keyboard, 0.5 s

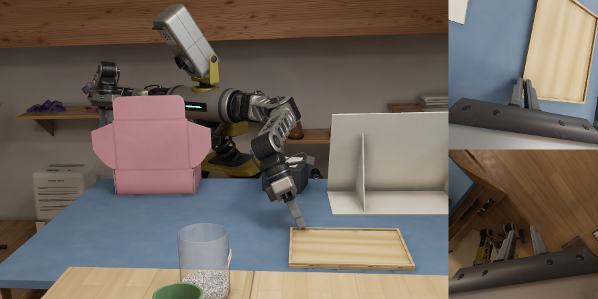R -460 397 2020, -10 99 -13, -80 -1 60, 30. L 168 513 1273, 38 88 -28, -15 -24 -96, 6. Base. Camera 537, -1 24 97, 100 4 0

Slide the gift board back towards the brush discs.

L> d88 r1 s18 k4 q3 l9 x6
